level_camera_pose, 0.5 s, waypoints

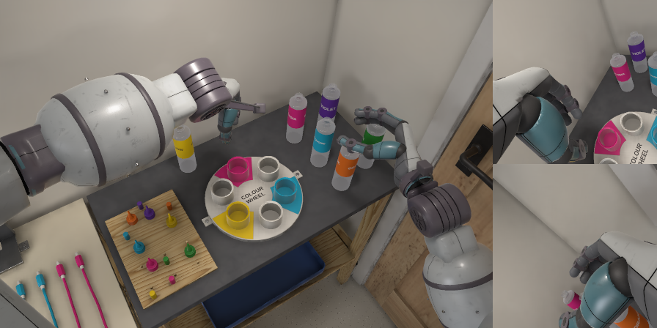R 229 704 605, -80 21 56, 57 1 82, 62, tips 21 17 153, 33 99 155, 9 99 155. L -52 707 616, 0 100 -1, -8 0 -100, 35, tips 21 -30 153, 33 -86 155, 9 -86 154. Base. Camera 1757, -1 81 59, 100 1 0
R557676401420521556557501582062t500500500i500500500m500500500 L487677404500600499492500400035t500500500i500500500m500500500 B500500500

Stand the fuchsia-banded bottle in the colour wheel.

R515697402422520559560501580062t500501500m500501500 L521680441502600499460500408035
